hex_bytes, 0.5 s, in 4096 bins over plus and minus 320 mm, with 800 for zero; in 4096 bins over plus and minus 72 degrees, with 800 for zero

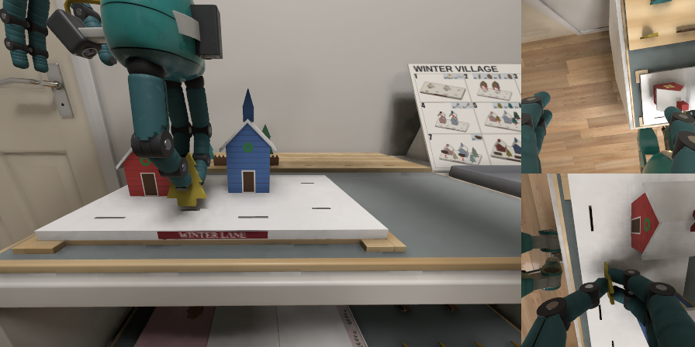R -79 52 173, -1 100 8, 0 -8 100, 0, tips 0 -7 144, 12 7 146, -12 7 146. L -292 -90 304, 0 100 0, 98 0 -20, 126, tips 0 75 145, 12 -74 147, -12 -74 147. Base. Head 11 17. Camera 121, 0 29 96, 100 0 0

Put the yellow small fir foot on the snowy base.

7F97FD8247A77F27FFFF7800800800800800800800800800800800800800800800000800800800800800800800800800800800800800800
